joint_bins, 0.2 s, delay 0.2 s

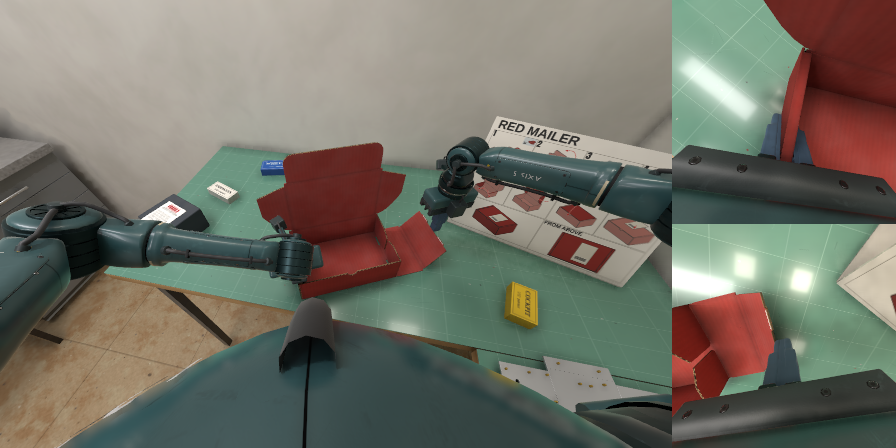R joints 77 51 -93 86 -98 77 -153, 501 -301 71, 0 -1 -100, 18 -98 1, 0. L joints 71 22 -108 107 34 -81 109, 445 65 24, 51 9 -85, 18 -98 0, 9. Torso joints 426. Base. Head -5 49. Camera 106 -7 551, 66 -5 -75, -8 -100 0

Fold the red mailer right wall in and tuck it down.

127 124 128 131 126 128 135 0 128 128 128 128 128 128 128 10 128 128 128 128 128 128
